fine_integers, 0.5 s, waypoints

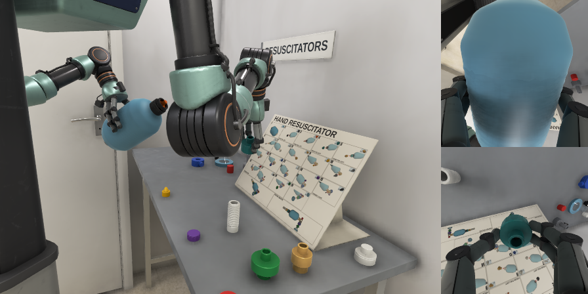R 439 -242 207, 32 10 -94, 68 66 31, 41, tips 0 -28 145, 12 30 146, -12 29 146. L 369 143 230, -2 -57 -82, 100 7 -7, 117, tips 0 67 146, 12 -67 147, -12 -67 147. Base. Camera -306 -484 396, 88 40 -25, 42 -91 4
43908,-24224,20716,11436,26248,3314,4061,0,-2835,14467,1151,2955,14620,-1152,2916,14615,36878,14305,22966,18036,19765,-6393,11702,0,6695,14613,1152,-6708,14691,-1152,-6726,14702,0,0,0

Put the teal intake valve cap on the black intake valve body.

49328,-15793,25859,731,27560,6304,2527,0,-535,13767,1151,955,14120,-1152,916,14015,40777,13355,22057,17876,19859,-6297,10214,0,1792,14618,1152,-2513,14890,-1151,-2564,14927,12,4,-1
